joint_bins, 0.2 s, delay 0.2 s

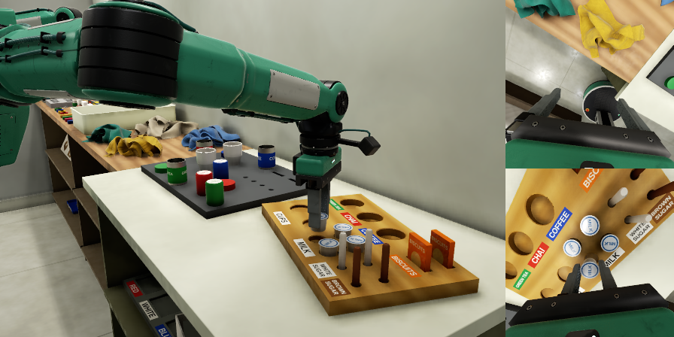R joints 69 100 -82 99 -89 76 -101, 389 -672 67, 0 0 -100, -98 -19 0, 34. L joints 105 58 -92 113 102 -97 56, 517 287 241, 0 0 -100, 0 -100 0, 110. Torso joints 584. Base. Camera -272 -1045 378, 75 60 -28, 62 -79 -2

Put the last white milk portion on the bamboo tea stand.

125 128 125 128 128 122 128 72 128 128 128 128 128 128 128 255 128 128 128 128
